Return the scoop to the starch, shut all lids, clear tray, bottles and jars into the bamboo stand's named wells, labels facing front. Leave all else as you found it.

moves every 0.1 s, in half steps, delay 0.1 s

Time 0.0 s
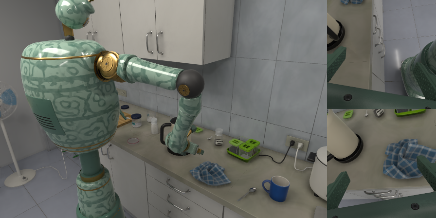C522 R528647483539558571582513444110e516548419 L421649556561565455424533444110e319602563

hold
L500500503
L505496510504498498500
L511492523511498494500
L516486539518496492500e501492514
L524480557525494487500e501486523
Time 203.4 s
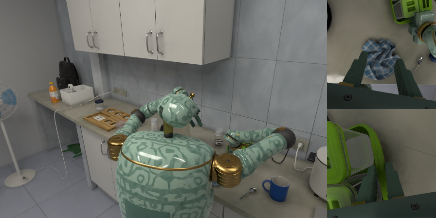C522 R609698521539589525484533407015e624622450 L541643529546589504569467435044e456630543

R513502479499464501500
R513502482500464500500
R515502484499464499500
R515502486499464499500
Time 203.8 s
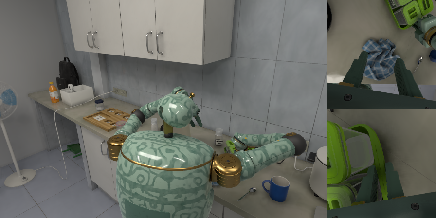C522 R612698518532589533506533406015e627623441 L541643529546589504569467435044e456630543

R513502488499464499500
R512502489500464500500
R511502491500464500500
R511502494500464500500
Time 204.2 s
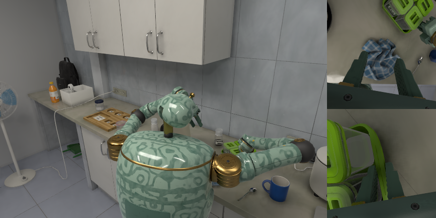C522 R615698516523589540530533410015e630625432 L541643529546589504569467435044e456630543

R510502495499464499500
R510502498499462499500
R508502500500462500500
R507502501500464500500
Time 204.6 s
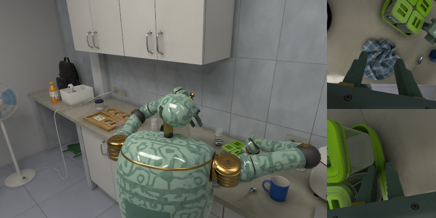C522 R617698515510589545555533423015e631626424 L541643529546589504569467435044e456630543

R504502501500466500500
R503502500500478500500
hold
hold
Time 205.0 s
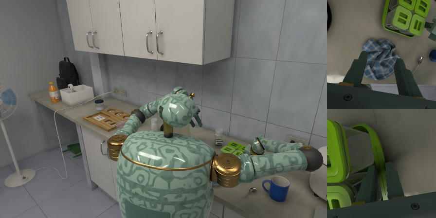C522 R618698516501589546568533435015e631627423 L541643529546589504569467435044e456630543

hold
L531526517
L563554535
L577568542
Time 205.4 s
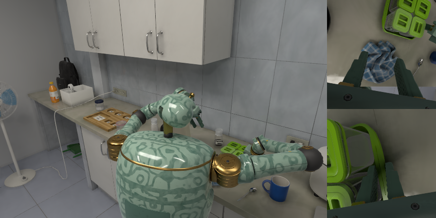C522 R618698516501589546568533435015e631627423 L545646532546589504569467435044e457631543

L576568541
L573566541
L575566543
L576568544500498500500
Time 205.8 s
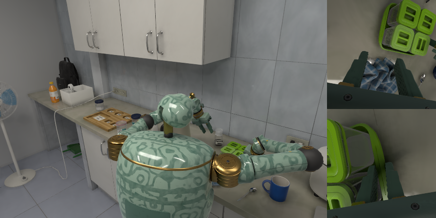C522 R618698516501589546568533435015e631627423 L563662542545589503568467435044e471638539

L577568542
L576568541
L570564539
L545540524
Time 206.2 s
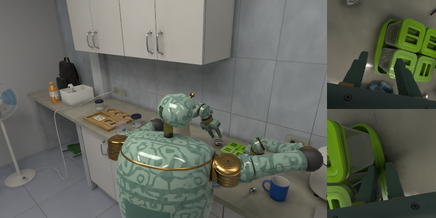C522 R618698516501589546568533435015e631627423 L579676551545589503569468435044e486642530

hold
L501500501
hold
L500500500
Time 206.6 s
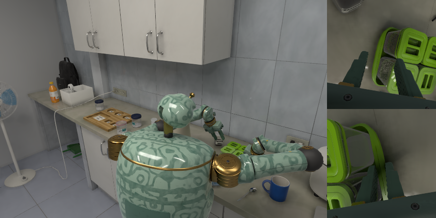C522 R618698516501589546569533435015e631627423 L581678552545589504569468435044e488642528

hold
L504518496500500500486
L511552491500504500500
L515572486501506499489
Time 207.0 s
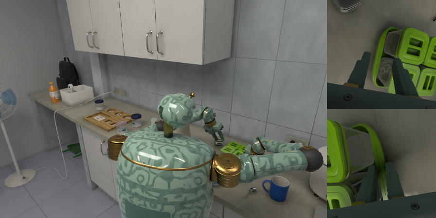C522 R618698516501589546569533435015e631627423 L582681551545589504569468435030e488643528

L515574486
L512562487500502500500
L511550488
L509536490
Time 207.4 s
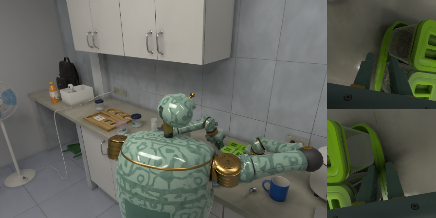C522 R618698516501589546569533435015e631627423 L585697548546589502567467433025e491651524

L507528493
L505516494500500500475
hold
L497504503
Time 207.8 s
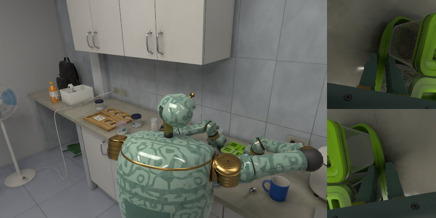C522 R618698516501589546569533435015e631627423 L586700547546589502567467433015e493653522

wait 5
R501488499 L499490501
R501472499 L499476501
R500460497 L497462503e499488504
R497462497 L496462502
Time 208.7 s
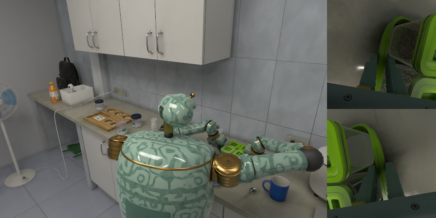C522 R618695516501589546569533435015e631626422 L587697547546589502567467433015e493651523

R499476499 L496476502
L497488503
R500496497
hold
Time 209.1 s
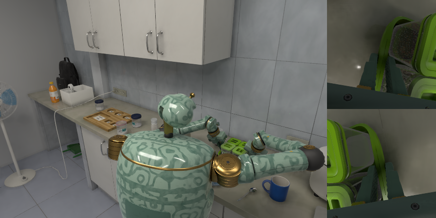C522 R618691516501589546569533435015e631625421 L587693547546589502567467433015e493650523

R497490497 L494492500
R490466493 L486466498
R480438490 L477438493
R474422487 L471422490
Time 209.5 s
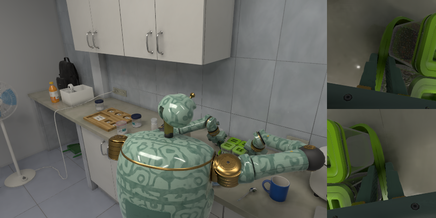C522 R617689515501589546569533435015e631625421 L586691547546589502567467433015e492649525

R471420487 L468420490
R468424490 L464422495
R463426494e493466502 L460426497500502500500
R456430495e492464509 L453430498
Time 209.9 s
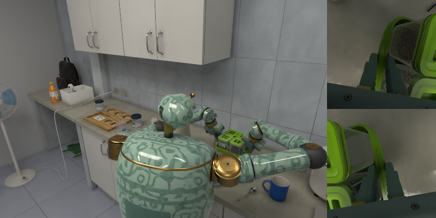C522 R611673513501589546569533435015e630620419 L580675544546589503567467433015e486643530

R449434497 L446432500
R443440500 L441438503
R441442503 L437440505
R437446505 L432444507500502500500
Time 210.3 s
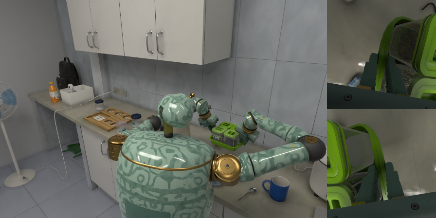C522 R600658513501589546568533435015e628611423 L568661545546589503567467433015e474636537

R434448505 L431446508
R432452507 L430450510e446482519
R431454508 L428452508e446484516
R431456508 L427454510
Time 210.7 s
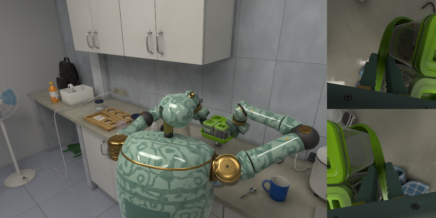C522 R587649515501589546568533435015e625605429 L556652546547588503567467433015e465633541

R430456510 L427454510
R430456510 L427454510
R430456510e463456539 L427454510
R431456508e460456536 L427454510
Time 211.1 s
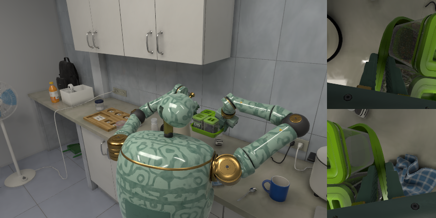C522 R571639517501589546568533435015e617594439 L540642549547588503567467433015e450628544

R431456508e457458536 L427454510
R431456508 L427454510
R435460506 L431458508
R458474502 L456472504
